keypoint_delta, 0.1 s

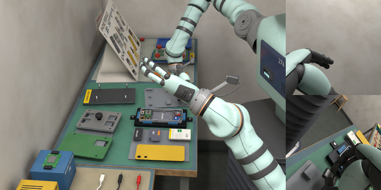R 120 843 1296, 0 100 0, 8 0 -100, 6, tips 15 25 91, 15 51 92, 5 36 57. L 30 419 800, -37 -17 91, 83 39 40, 81, tips 13 10 103, 18 -89 104, 3 -89 105. Base. Camera 872, -2 53 85, 100 4 0

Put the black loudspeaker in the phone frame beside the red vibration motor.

R497500493497499493506499508t500504498i501495498m500500499 L499500500501500500501501500 B500500500
